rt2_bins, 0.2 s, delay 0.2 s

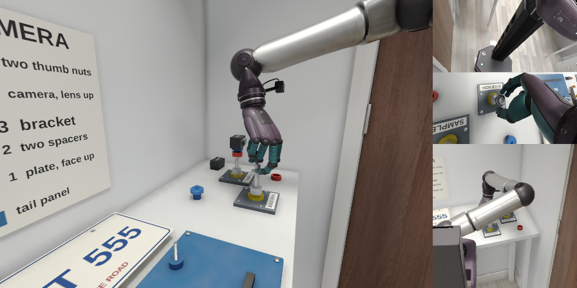R 431 -178 103, 28 -13 -95, -86 40 -31, 31, tips 15 23 125, 24 69 126, 6 70 126, -10 40 66, -21 39 60. Base. Camera 241 272 259, 56 -80 -22, -82 -58 1

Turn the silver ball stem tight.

0 128 128 128 128 128 127 216 128 130 128 128 125 128 128 125 128 128 128 128 128 128 128 128 128 128
